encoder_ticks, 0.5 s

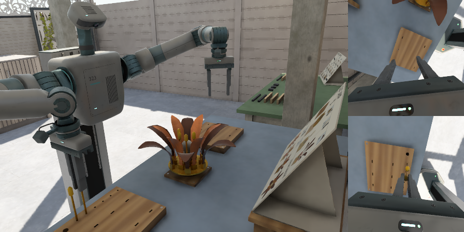R joints 125 75 -124 133 -84 84 -35, 415 -391 134, 0 0 -100, -100 0 0, 12. L joints 121 56 -108 111 -72 91 -7, 536 326 247, 0 0 -100, -87 -50 0, 73. Torso joints 665. Base. Camera 1031 -770 578, -53 77 -34, 83 55 -5
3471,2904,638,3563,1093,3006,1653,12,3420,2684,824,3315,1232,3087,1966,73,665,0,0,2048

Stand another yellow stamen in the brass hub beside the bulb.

3492,2901,656,3560,1123,3030,1651,0,3420,2685,824,3315,1232,3087,1966,73,665,0,0,2048
